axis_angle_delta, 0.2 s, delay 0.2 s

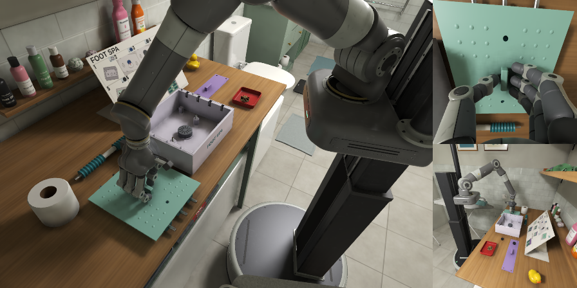R 587 226 63, 1 4 -100, 32 95 5, 22, tips 0 -24 176, 30 22 178, 0 22 178, -30 21 179. Base. Camera 317 683 731, 10 -71 -69, -98 -19 6

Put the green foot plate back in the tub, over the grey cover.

position: 0.0 0.0 0.0; gripper: 0.7; thumb: 0.0 0.7 0.0; index: 0.0 -0.7 0.0; middle: 0.0 -0.8 0.0; ring: 0.0 -1.0 0.0
base: 0.0 0.0 0.0
